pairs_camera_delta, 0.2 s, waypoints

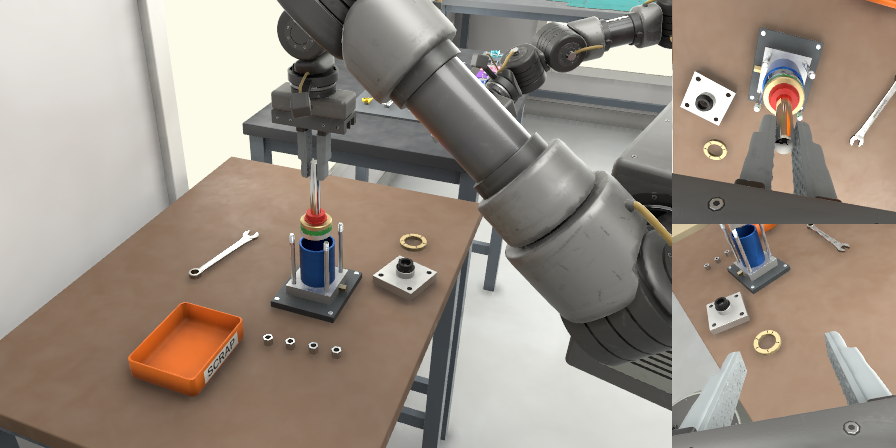R 218 -154 1204, -69 70 -18, -60 -42 68, 66. L -31 -81 947, 0 85 53, -92 -20 32, 15. Base. Camera 658, 0 -85 -53

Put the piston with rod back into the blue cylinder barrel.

R: position x=+0 y=+0 z=+0 rotation rx=+0.1 ry=+0.0 rz=+0.0 | L: position x=+1 y=+12 z=+7 rotation rx=-0.1 ry=-0.1 rz=-0.3 grip=-15 | base forward=+0 left=+0 turn_left=+0.0
